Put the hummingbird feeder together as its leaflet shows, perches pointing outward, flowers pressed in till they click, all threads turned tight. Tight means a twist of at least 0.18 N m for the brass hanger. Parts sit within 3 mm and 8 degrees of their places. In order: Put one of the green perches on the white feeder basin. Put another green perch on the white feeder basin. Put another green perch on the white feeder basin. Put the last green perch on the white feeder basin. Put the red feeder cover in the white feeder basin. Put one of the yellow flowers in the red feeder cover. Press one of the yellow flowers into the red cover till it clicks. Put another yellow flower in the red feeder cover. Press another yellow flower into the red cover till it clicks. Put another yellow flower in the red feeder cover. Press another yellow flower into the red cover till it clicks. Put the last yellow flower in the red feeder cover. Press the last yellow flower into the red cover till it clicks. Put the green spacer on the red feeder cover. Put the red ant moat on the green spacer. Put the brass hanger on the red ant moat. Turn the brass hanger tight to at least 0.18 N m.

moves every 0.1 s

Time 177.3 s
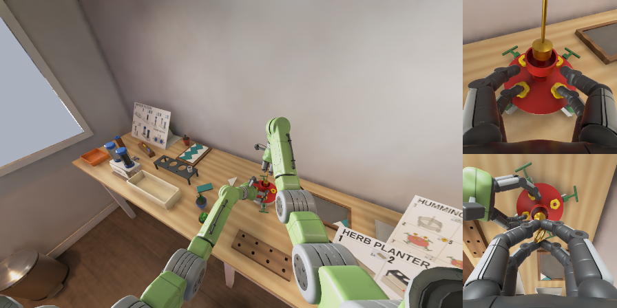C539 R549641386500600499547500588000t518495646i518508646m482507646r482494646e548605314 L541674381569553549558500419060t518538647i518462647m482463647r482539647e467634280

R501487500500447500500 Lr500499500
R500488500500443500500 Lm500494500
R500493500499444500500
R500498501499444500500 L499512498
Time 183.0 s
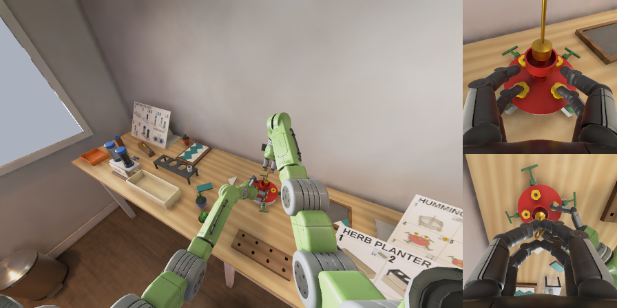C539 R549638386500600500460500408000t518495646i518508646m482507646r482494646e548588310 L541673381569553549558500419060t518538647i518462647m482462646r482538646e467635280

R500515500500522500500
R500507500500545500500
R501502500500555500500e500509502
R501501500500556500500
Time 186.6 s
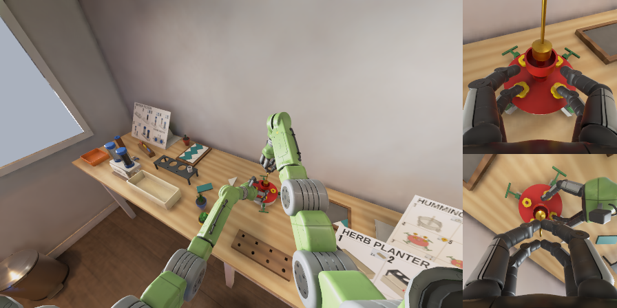C539 R549637386500600500405500468000t518495646i518508646m482507646r482494646e548588311 L541674381569553549558500419060t518538647i518462647m482462647r482538647e467634281

R500500500500477500500e500502502
R500500500499453500500e500502501
R500500500499444500500
R500502500500448500500 Lr500502501
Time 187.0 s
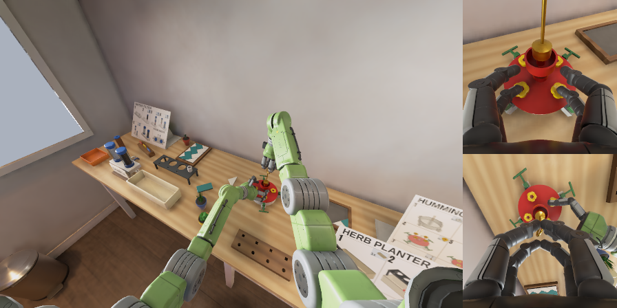C539 R549636386500600500444500417000t518495646i518508646m482507646r482494646e548588311 L541673381569553549558500419060t518538647i518462647m482462647r482538647e467634281

R500511500500467500500 Lm500492500
R500519500500492500500
R500514501500522500500
R500506500500545500500
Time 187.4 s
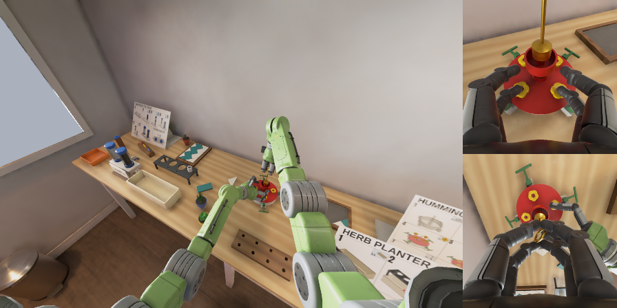C539 R549641386500600500440500420000t518495646i518508646m482507646r482495646e548590310 L541673381569553549558500418060t518538647i518462647m482462646r482538647e467634281

R501501500500555500500e500509501
R501501500500556500500 Le501499500
R501501500500556500500
R501501500500557500500 Lm500493501
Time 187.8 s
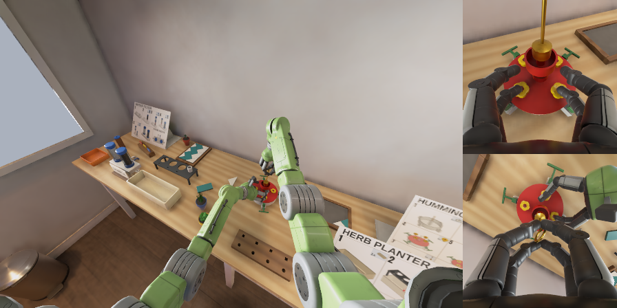C539 R549642386500600500400500491000t518495646i518508646m482507646r482495646e548595311 L541674381569553549558500418060t518538647i518462647m482462646r482538647e467633281

R501501500500557500500r500502499
R501500500500556500500
R501501500500556500500i500496499m500497499
R500501500500556500500
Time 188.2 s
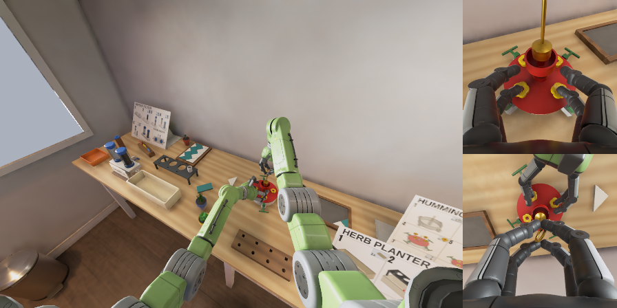C539 R549642386500600500427500569000t518495646i518508646m482507646r482494646e548599312 L541674381569553549558500418060t518538647i518462647m482462647r482538647e467633281

R500500500500556500500
R500500500500556500500
R500501500500556500500e500502501 Le500502500
R501501500500556499500
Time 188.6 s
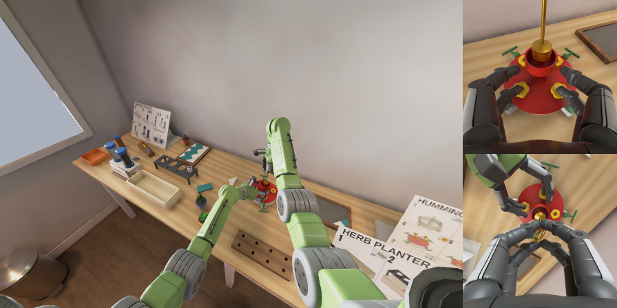C539 R549642386500600499503501600000t518495646i518508646m482507646r482494646e548602313 L541674381569553549558500419060t518538647i518462647m482462647r482538647e467634281

R501500500500557499500
R500499501501549500500
R501495501501510500500
R501490500500467500500
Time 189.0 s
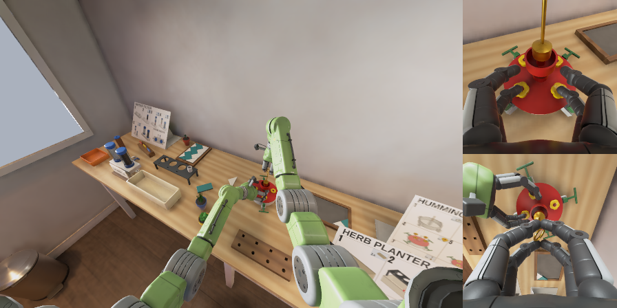C539 R549640386501600500540500592000t518495646i518508646m482507646r482494646e548604314 L541674381569553549558500419060t518538647i518462647m482462647r482538647e467634280

R500487500499447500500m500497498
R500488500499443500500
R500493500500444501500
R500498500499444501500m500497499
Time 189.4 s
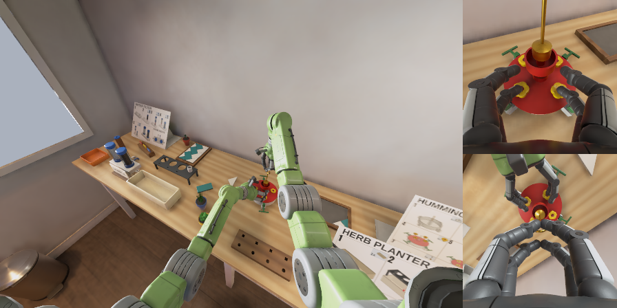C539 R549636386500600500458500591000t518495646i518508646m482507645r482494646e548597313 L541674381569553549558500419060t518538647i518462647m482462647r482538647e467634281

R500500500499444500500
R500500501500444500500
R500501500500444500500
R500500500500444500500
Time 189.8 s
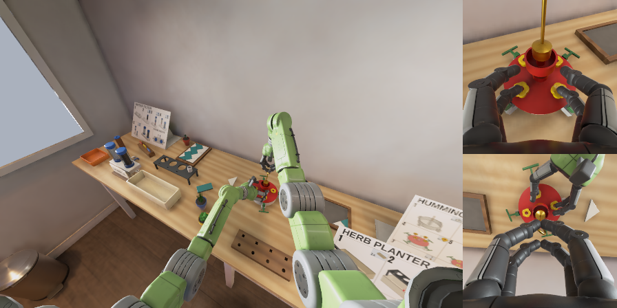C539 R549636386500600500404500529000t518495646i518508646m482507646r482494646e548593312 L541674381569553549558500419060t518538647i518462647m482462647r482538647e467634281

R500500500500443500500e500480496 Le500502500
R500500500500443500500e500486499
R500500500500444500500m500496499e500497500 Lr500503501
R500501500499444500500e500500501
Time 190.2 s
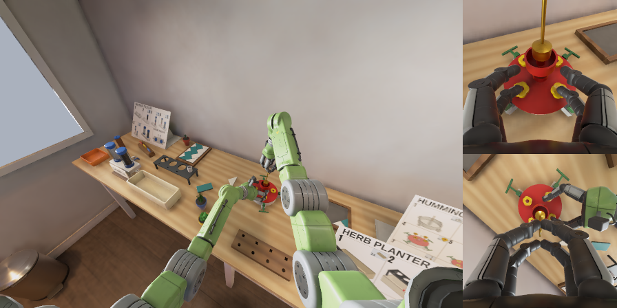C539 R549636386500600500415500447000t518495646i518508646m482507646r482494646e548589311 L541674381569553549558500419060t518538647i518462647m482462647r482538647e467634281

R500500501500444500500 Lr500503500
R500502500500447500500
R500511500500467500500
R500519500500493500500
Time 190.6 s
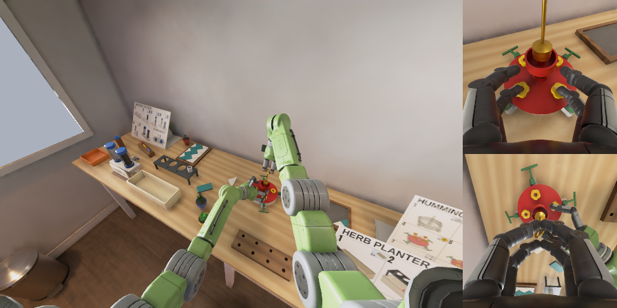C539 R549640386500600499460500408000t518495646i518508646m482507646r482494646e548588310 L541674381569553549558500419060t518538647i518462647m482462647r482538646e467634281

R500515500500522500500 Lm500492501
R501505500500544499500 Lr500502501
R501501500500554499500
R500501500501553500500r500503499
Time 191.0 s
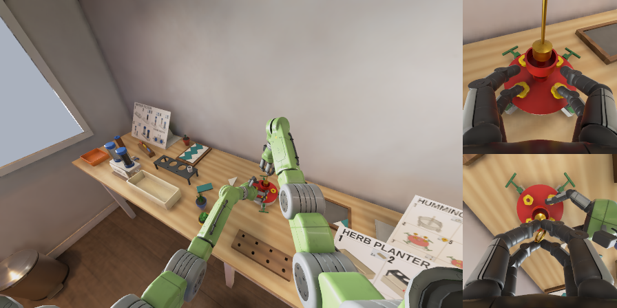C539 R549642386501600499413500450000t518495646i518508646m482507646r482494646e548593311 L541674381569553549558500419060t518538647i518462647m482462647r482539646e467634280

R500500500501534500500
hold
hold
hold
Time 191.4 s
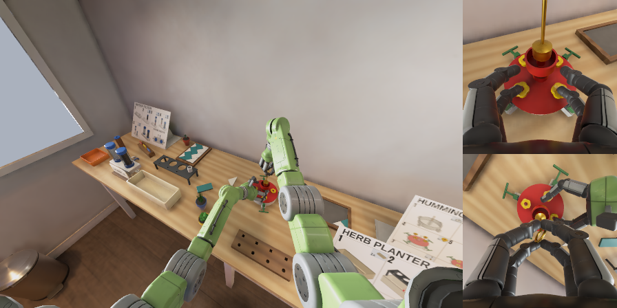C539 R549642386501600500405501468000t518495646i518508646m482507646r482494646e548595311 L541674381569553549558500419060t518538647i518462647m482462647r482538646e467634280

R501501500500523500500
R501501500500547500500 Lm500491501r500502502
R500500501500556500500
R500500501500556500500
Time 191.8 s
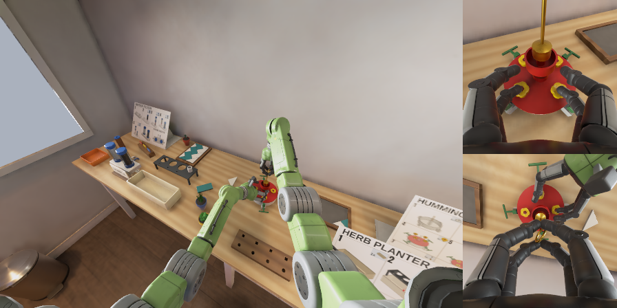C539 R549642386500600499406501533000t518495646i518508646m482507646r482494646e548598312 L541674381569553549558500419060t518538647i518462647m482462647r482538647e467634281

R500500500500557500500 Lr500502501
R501500500501556500500 Lm500492500
R501500501501556500500
R501500501500557500500e500504503
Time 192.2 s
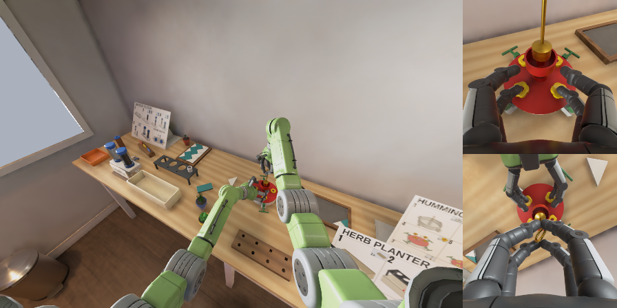C539 R549642386500600500462500593000t518495646i518508646m482507646r482494646e548603313 L541674381569553549558500418060t518538647i518462647m482462647r482538647e467634281

R501501501500556500500e500500501
R501501500500556500500
R501500500500556500500r500504498e500503502
R501499501500549500500
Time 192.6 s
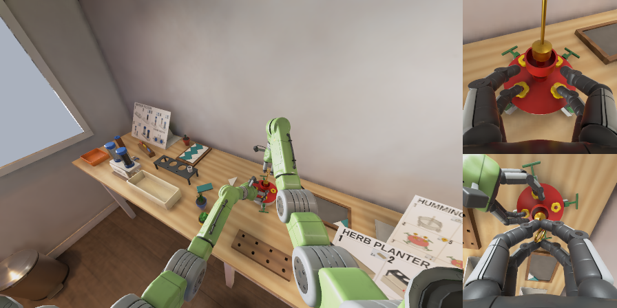C539 R549642386500600499543501590000t518495646i518508646m482507646r482494646e548603313 L541674381569553549558500418060t518538647i518462647m482462647r482538647e467634281

R501495500500510500500
R501490500500467500500 Lr500503500
R501488500500447500500 Lm500492501
R500488500500443500500i500497499
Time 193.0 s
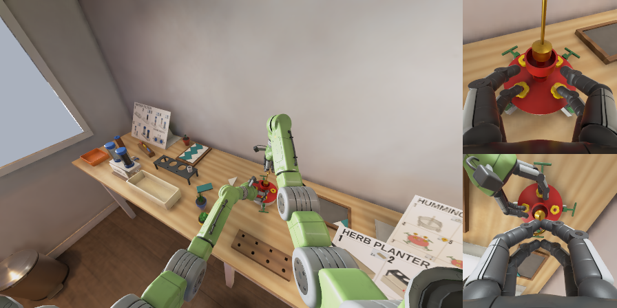C539 R549638386500600500499500600000t518495646i518508646m482507646r482494646e548600313 L541674381569553549558500419060t518538647i518462647m482462646r482538646e466634281

R500493500500444500500
R499498500499444500500t500502499
R499500500499444500500 Lm500493501
R500500501500444500500i500497498
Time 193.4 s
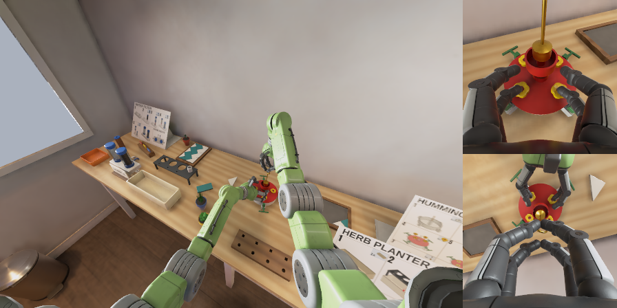C539 R549636386500600500425500566000t518495646i518508646m482507646r482494646e548595312 L541674381569553549558500419060t518538647i518462647m482462646r482538646e467634280

R500501500500443500500 Lr500502501
R500500500499443500500
R500500500499444500500i500497499
R500500500500444500500
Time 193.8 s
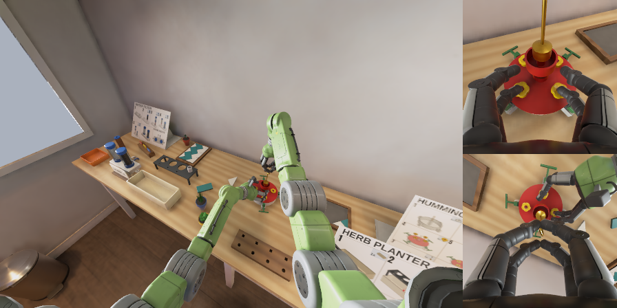C539 R549637386500600499401500487000t518495646i518508646m482507646r482494646e548591311 L541674381569553549558500419060t518538647i518462647m482462646r482538646e467634280

R500500500500444500500
R500500500500444500500e500495500 Lm500492501
R500500500499444500500e500499501 Lr500502502
R500502500499448500500
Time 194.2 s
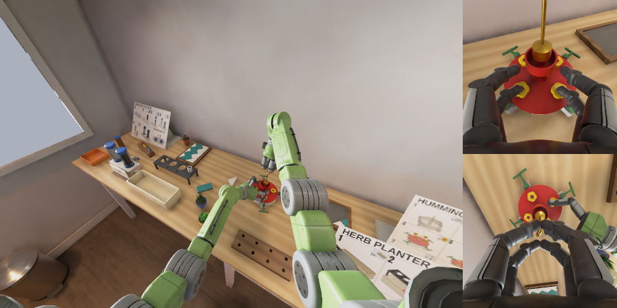C539 R549636386501600499444500417000t518495646i518508646m482507646r482494646e548588311 L541674381569553549558500419060t518538647i518462647m482462647r482538647e467634281

R500511501500467500500
R500518501500492500500
R500515500500522500500r500503499e500510499
R500505500501545500500
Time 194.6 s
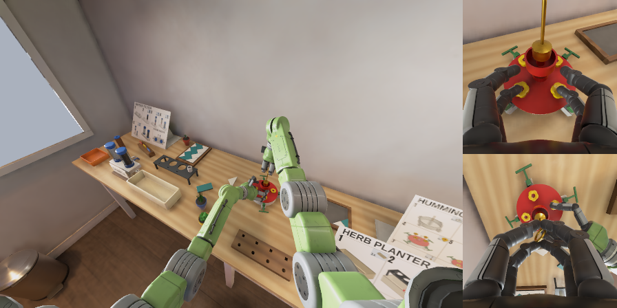C539 R549641386500600500440500420000t518495646i518508646m482507646r482494645e548590311 L541673381569553549558500418060t518538647i518462647m482462647r482538647e467634281

R501502500501555500500 Lr500503501
R501501500500556500500
R501501500500556500500i500496499m500497499 Lm500493500r500503500
R501501500500557500500
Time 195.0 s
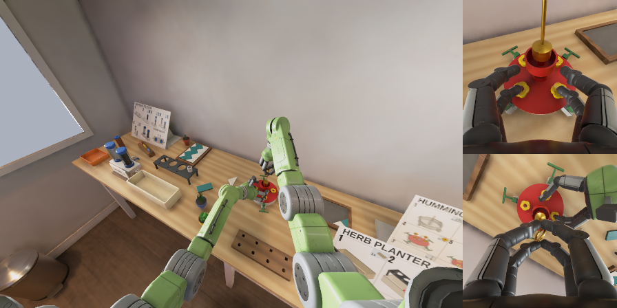C539 R549641386501600500400501491000t518495646i518508646m482507646r482495646e548596311 L541673381569553549558500418060t518538647i518462647m482462647r482538647e467634281

R501501500500557500500r500502499
R501501500500556500500m500497498
R500501500500556500500 Lm500493501
R500501500500556500500 Lr500502501
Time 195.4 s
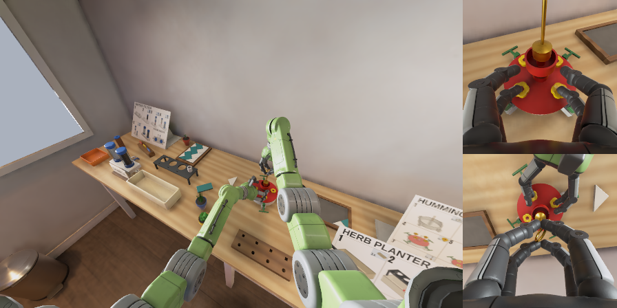C539 R549642386500600500427501569000t518495646i518508646m482507646r482495645e548600312 L541674381569553549558500419060t518538647i518462647m482462646r482538646e467634281

R500500500500557500500
R501500500500556500500e500504502
R501501500501556500500e500500500
R501500500501556500500
